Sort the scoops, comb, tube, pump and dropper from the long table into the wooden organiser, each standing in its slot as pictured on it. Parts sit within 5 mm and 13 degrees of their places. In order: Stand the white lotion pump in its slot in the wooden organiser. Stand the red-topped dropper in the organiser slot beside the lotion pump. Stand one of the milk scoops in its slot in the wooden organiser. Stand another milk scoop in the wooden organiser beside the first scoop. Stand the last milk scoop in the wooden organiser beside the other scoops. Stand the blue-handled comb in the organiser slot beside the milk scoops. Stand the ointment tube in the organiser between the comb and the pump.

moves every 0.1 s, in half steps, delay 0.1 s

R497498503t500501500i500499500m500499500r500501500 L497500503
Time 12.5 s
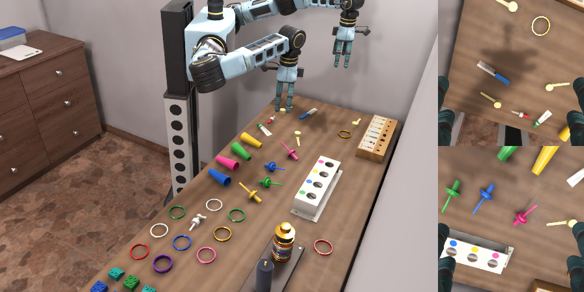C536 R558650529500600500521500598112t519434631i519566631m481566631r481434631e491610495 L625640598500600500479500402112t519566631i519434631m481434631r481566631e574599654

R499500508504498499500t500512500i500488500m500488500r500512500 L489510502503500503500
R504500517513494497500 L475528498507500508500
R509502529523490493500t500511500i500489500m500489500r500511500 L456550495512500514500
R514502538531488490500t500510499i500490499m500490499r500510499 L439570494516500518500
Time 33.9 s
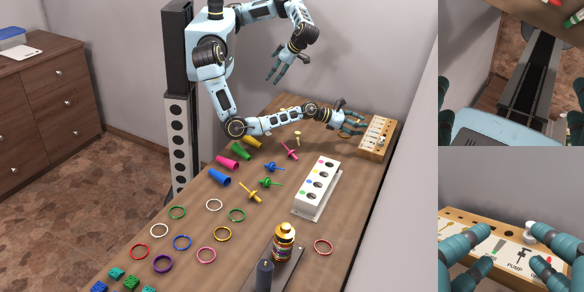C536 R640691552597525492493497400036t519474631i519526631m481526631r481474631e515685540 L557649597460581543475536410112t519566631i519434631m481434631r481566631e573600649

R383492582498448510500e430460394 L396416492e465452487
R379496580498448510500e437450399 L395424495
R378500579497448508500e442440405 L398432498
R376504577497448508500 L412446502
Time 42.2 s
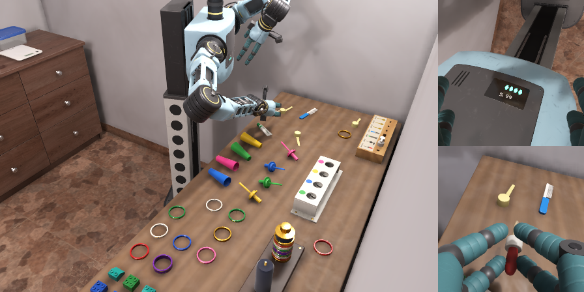C536 R560694585548552571588479456004t519490631i519510631m481512631r481488632e487634494 L529629595459580544475536410112t519566631i519434631m481434631r481566631e564587646

B500499503
B500499505
Rm500486494r500513495 B499498507
B499498509
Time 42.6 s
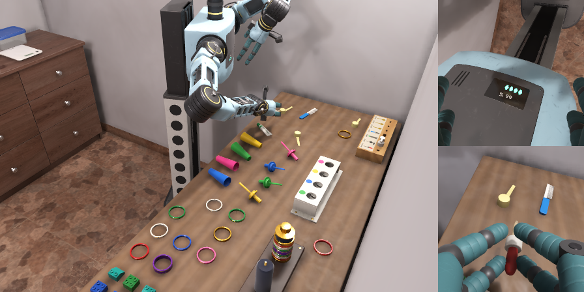C536 R560694585547552571588479457004t519490631i519510631m481512631r481488631e488634493 L529629595459580543475536410112t519566631i519434631m481434631r481566631e563587647

B499497511
B500497512
Rm500485494r500514494 B499497513
B499496515
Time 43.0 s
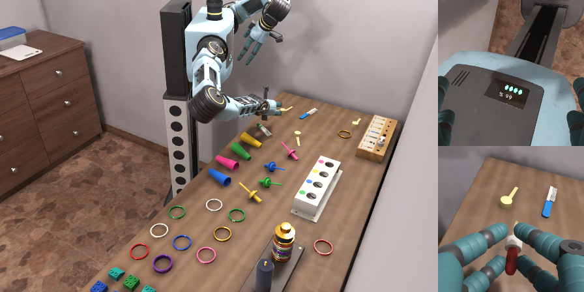C536 R560694586545552573589479460004t519490631i519510631m481512631r481488631e492634492 L530629595458580542478536409112t519566631i519434631m481434631r481566631e562587648

R498498504 B499496516
Rm500485493 B499496516
Rm500484493 B499496517
Rr500515494 B499496518
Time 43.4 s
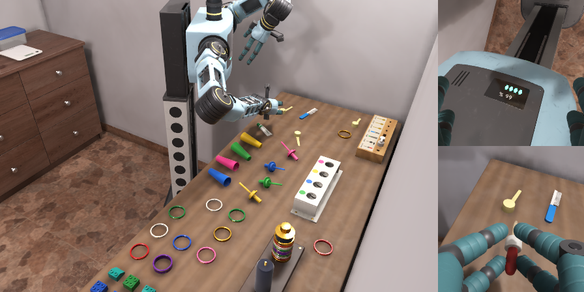C536 R561694588541552575591479464004t519490631i519510631m481512632r481488631e497634491 L530629596456580540482536408112t519566631i519434631m481434631r481566631e560587650

B499496517
B499495517
B499495517
Rm500483492r500516493 B499496517
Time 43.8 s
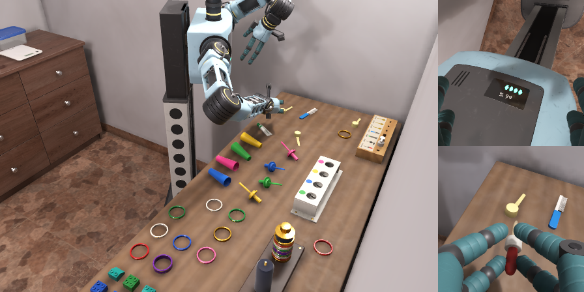C536 R562694591537552577593479469004t519490631i519510631m481512632r481488632e503634490 L531629597454580538487536408112t519566631i519434631m481434631r481566631e558587652

B499497515
B499497514
B499496513
B499497512
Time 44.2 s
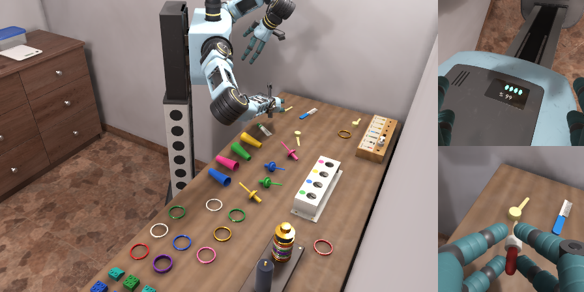C536 R563694593534552578594480473004t519490631i519510631m481511632r481488632e509634490 L531629597452580535492536407112t519566631i519434631m481434631r481566631e555587654

Rm500482492r500517493 B499497510
B500498508
Rr500517492 B500498507
Rm500482491 B500499505
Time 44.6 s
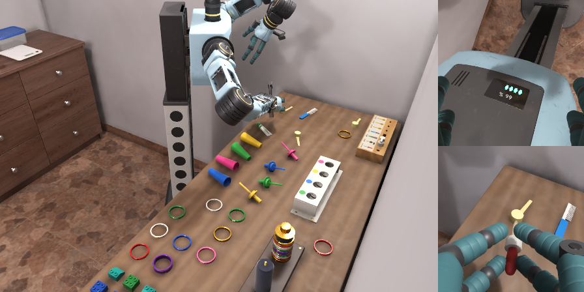C536 R563694594532552579595479476004t519490631i519510631m481511632r481489632e512634490 L531629597451580534494536407112t519566631i519434631m481434631r481566631e554587655

hold
Rr500518492 B500500501
Rm500481491 B499500502
B499499504
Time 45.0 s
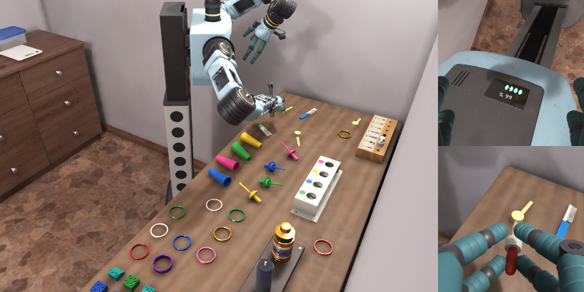C536 R564694595531552580595479477004t519490631i519510631m481511631r481489631e513634490 L532629598451580533495536407112t519566631i519434631m481434631r481566631e553587656

B500499505
Rr500518491 B500498507
B499498509
Rm500480490r500519491 B499497511
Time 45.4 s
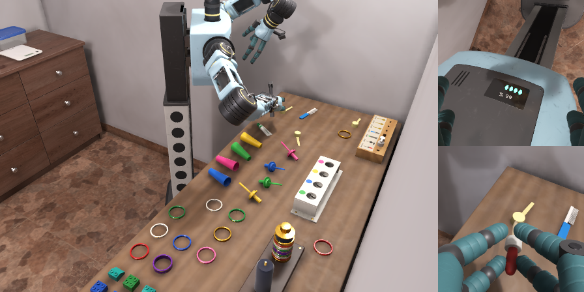C536 R564694595529552580595479478004t519490631i519510631m481511631r481489631e515634490 L532629598450580533497536407112t519566631i519434631m481434631r481566631e553587656

B499497513
B499496514
B499496515
B499496516
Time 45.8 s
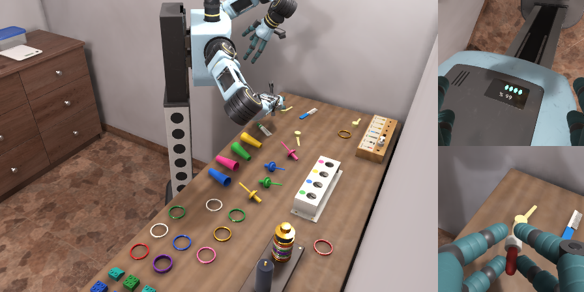C536 R564694597526552581596479482004t519490631i519510631m481511631r481489631e519634490 L532629598449580531500536407112t519566631i519434631m481434631r481566631e551587657

B499496516
Rm500479490 B499496517
Rr500520490 B499496517
Rm500479489 B499496518
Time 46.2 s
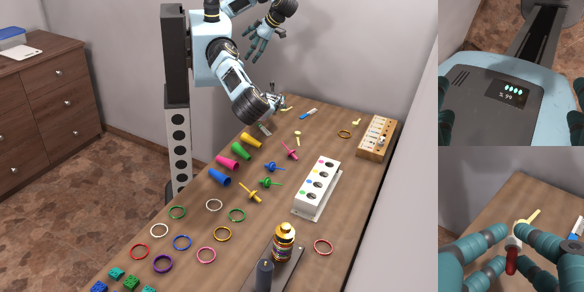C536 R564694599522552582597479487004t519490631i519510631m481511631r481489631e525634490 L532629599447580528505536407112t519566631i519434631m481434631r481566631e548587659

B499495517
B499495517
B499496516
Rm500478489 B499497515
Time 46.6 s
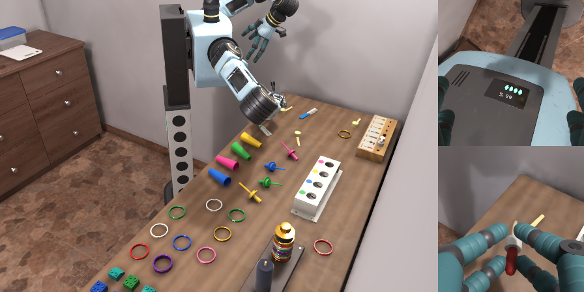C536 R565694602518552583598479492004t519490631i519510631m481511631r481489631e531634490 L533629600446580526510536407112t519566631i519434631m481434631r481566631e545587660

B499497514
Rr500521490 B499497513
B500497511
Rm500478488 B500497509
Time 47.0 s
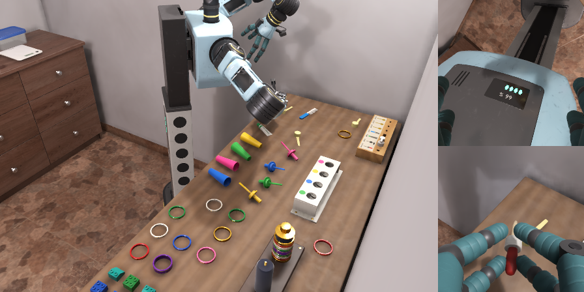C536 R565694604514552584598479496004t519490631i519510631m481511631r481489631e536634491 L533629601445580523514536408112t519566631i519434631m481434631r481566631e543587662

Rr500521489 B499498507
Rm500477488 B499499506
hold
B500499502
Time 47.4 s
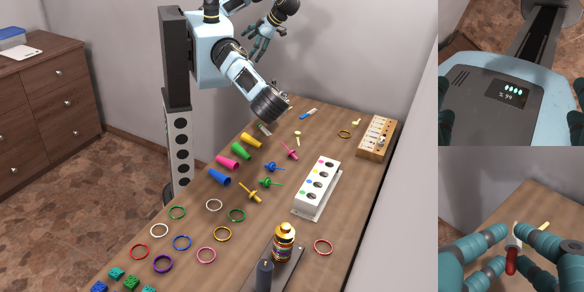C536 R565694605512552585598480498004t519490631i519510631m481511631r481489631e539634491 L533629601444580522516536408112t519566631i519434631m481434631r481566631e542587662

Rr500522489
B500499503
B500499504
B500499507
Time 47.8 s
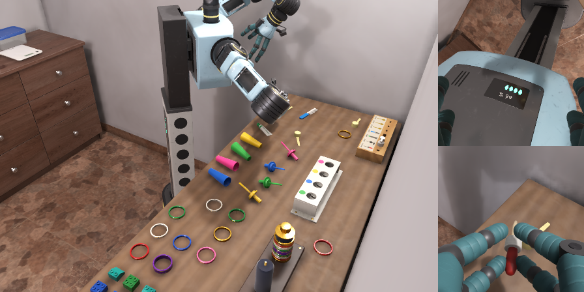C536 R565694605512552585598480499004t519490631i519510631m481511631r481489631e539634491 L533629601444580522516536408112t519566631i519434631m481434631r481566631e541587662

B499498508
Rm500476487 B499497510
B499497512
Rr500523488 B499497514
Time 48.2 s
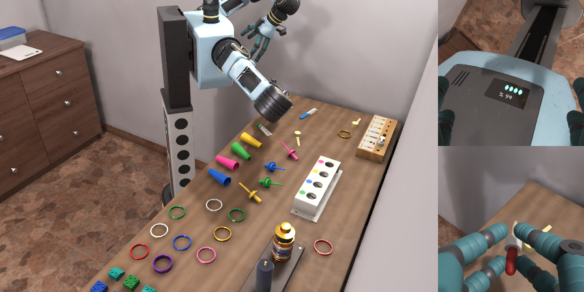C536 R565694606510552585598480501004t519490631i519510631m481511631r481489631e542634492 L533629601444580520518536408112t519566631i519434631m481434631r481566631e540587663

B499496515
B499496515
B499496516
B499496517
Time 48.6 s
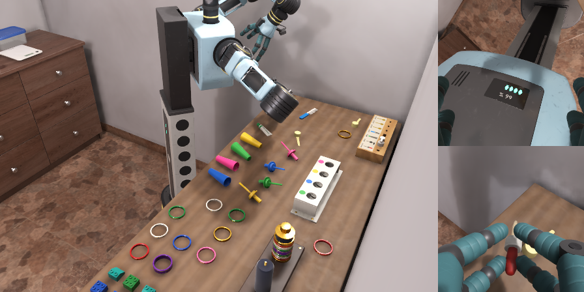C536 R565694608506552585598479505004t519490631i519510631m481511631r481489631e547634493 L533629602443580518523536409112t519566631i519434631m481434631r481566631e537587664

Rm500475487 B499496517
B499496517
Rr500524488 B499496517
Rr500524487 B499496517
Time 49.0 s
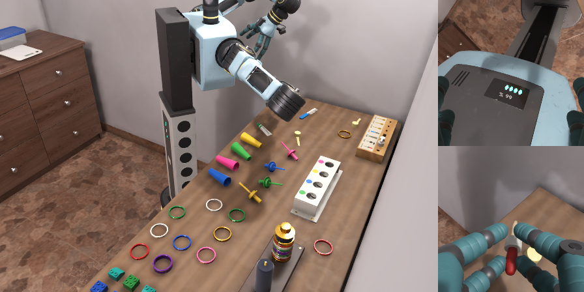C536 R565694611502552585597479510004t519490631i519510631m481511631r481489631e553634495 L534629603442580515527536411112t519566631i519434631m481434631r481566631e535587665

Rm500475486 B499496516
B499496515
B499496514
B499497513
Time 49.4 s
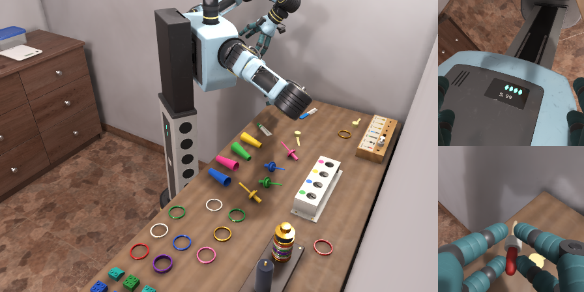C536 R564694613498552585597479515004t519490631i519510631m481511631r481489631e558634497 L534629603442580512531536412112t519566631i519434631m481434631r481566631e532587665

Rm500474486 B499497512
B500497510
Rr500525487 B500498508
B500499505
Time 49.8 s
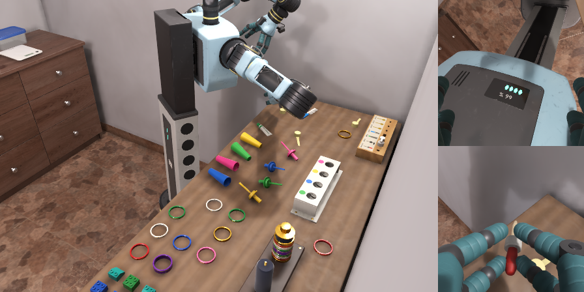C536 R564694615495552585596479519004t519490631i519510631m481511631r481489631e562634498 L534629604441580510535536413112t519566631i519434631m481434631r481566631e530587666

B500499503
hold
Rm500474485r500525486 B499500502
B499500503
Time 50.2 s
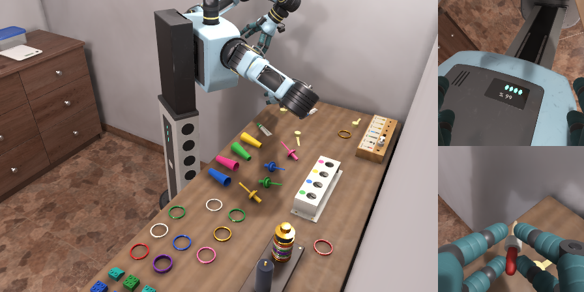C536 R564694615494552585596479520004t519490631i519510631m481511631r481489631e564634499 L534629604441580509536536414112t519566631i519434631m481434631r481566631e529587666

Rm500473485 B500499504
B500498506
B499498508
Rr500526486 B499498510
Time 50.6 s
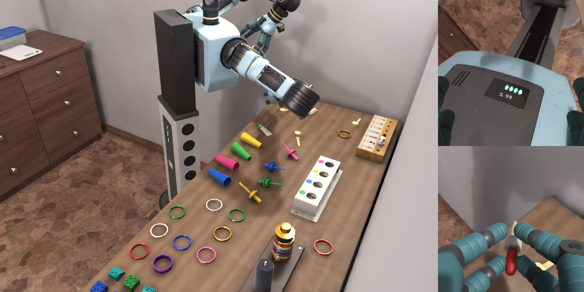C536 R564694616493552585596479521004t519490631i519510631m481511631r481489631e565634499 L534629604441580508537536414112t519566631i519434631m481434631r481566631e528587666

B500497512
B499496513
B499496514
B499496515
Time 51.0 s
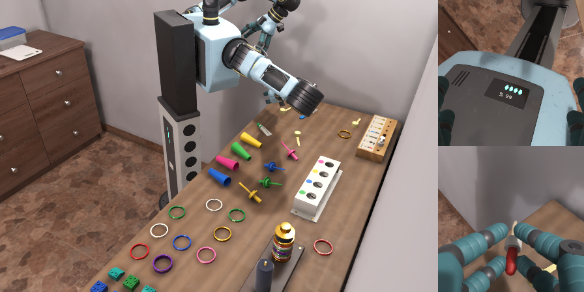C536 R564694617490552585595479524004t519490631i519510631m481511631r481489631e568634501 L534629605441580506540536415112t519566631i519434631m481434631r481566631e526587666

Rm500472484 B499496517
Rr500526485 B499496517
B499496517
B499496517
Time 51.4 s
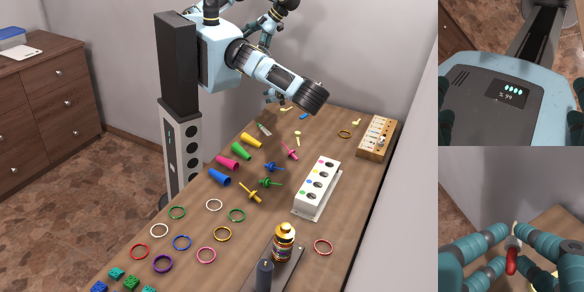C536 R563694619486552584594479529004t519490631i519510631m481511631r481489631e573634503 L534629606440580504544536418112t519566631i519434631m481434631r481566631e523587667

Rr500527485 B499496518
B499496517
B499496517
B499496516
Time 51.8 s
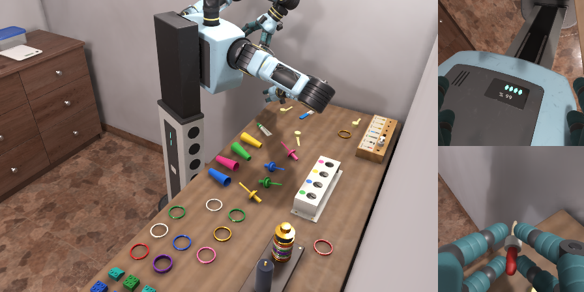C536 R562694622481552583592479533004t519490631i519510631m481511631r481489631e579634507 L534629607440580500548536420112t519566631i519434631m481434631r481566631e520587667

B499496515
Rm500471484 B499496513
B499497512
B499497511
